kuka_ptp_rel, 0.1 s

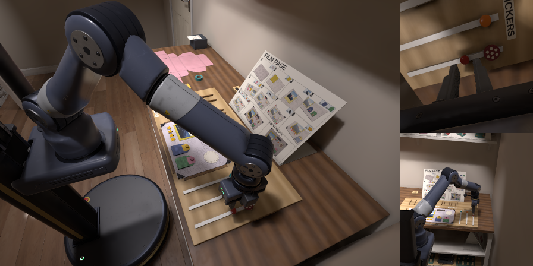R joints 41 57 61 0 62 48, 491 -378 75, 0 0 -100, 100 1 0, 24. Torso joints 502. Base. Camera 307 -550 594, 25 65 -72, 94 -35 1

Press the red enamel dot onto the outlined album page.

PTP_REL {A1 0.20, A2 0.73, A3 0.21, A4 -0.01, A5 -0.92, A6 -0.20}
GRIP(29.9)
